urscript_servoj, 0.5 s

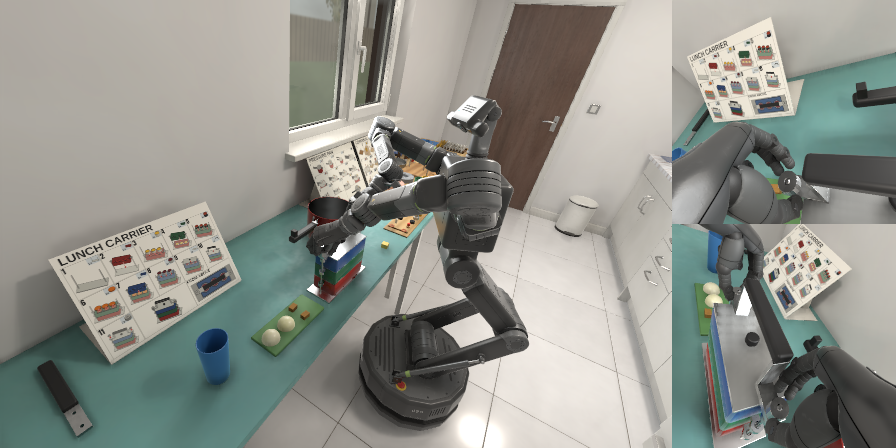R joints 112 20 -101 126 -121 66 -81, 370 63 193, -3 17 -99, 93 37 4, 28, tips 15 25 124, 23 69 125, 6 68 125, -10 40 66, -22 39 59. L joints -25 133 17 125 62 -32 94, 465 260 191, 6 -17 -98, -99 -12 -4, 29, tips 15 -25 124, 24 -68 126, 6 -68 125, -10 -41 65, -22 -40 59. Torso joints 259. Base. Camera 363 1037 764, 8 -85 -51, -99 -14 9
servoj([1.9466, 0.3423, -1.7686, 2.1955, -2.1063, 1.1603, -1.4191]) # right
rq_move(180) # right
set_thumb([0.015, 0.025, 0.124]) # right
set_index([0.023, 0.069, 0.125]) # right
set_middle([0.006, 0.068, 0.125]) # right
set_ring([-0.010, 0.040, 0.066]) # right
set_little([-0.022, 0.039, 0.059]) # right
servoj([-0.4447, 2.3145, 0.2935, 2.1856, 1.0862, -0.5671, 1.6390]) # left
rq_move(179) # left
set_thumb([0.015, -0.025, 0.124]) # left
set_index([0.024, -0.068, 0.126]) # left
set_middle([0.006, -0.068, 0.125]) # left
set_ring([-0.010, -0.041, 0.065]) # left
set_little([-0.022, -0.040, 0.059]) # left
set_torso([0.259])
set_base([0.000, 0.000, 0.0000])

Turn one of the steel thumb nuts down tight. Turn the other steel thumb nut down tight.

servoj([1.9501, 0.2841, -1.7593, 2.1967, -2.1116, 1.2829, -1.2502]) # right
rq_move(246) # right
set_thumb([0.017, 0.048, 0.118]) # right
set_index([0.022, 0.058, 0.123]) # right
set_middle([0.006, 0.056, 0.121]) # right
set_ring([-0.010, 0.040, 0.063]) # right
set_little([-0.021, 0.039, 0.057]) # right
servoj([-0.4171, 2.3337, 0.2223, 2.1463, 1.1888, -0.4062, 1.4189]) # left
rq_move(243) # left
set_thumb([0.016, -0.041, 0.121]) # left
set_index([0.023, -0.057, 0.124]) # left
set_middle([0.006, -0.059, 0.123]) # left
set_ring([-0.010, -0.041, 0.063]) # left
set_little([-0.021, -0.040, 0.057]) # left
set_base([0.000, 0.000, -0.0001])
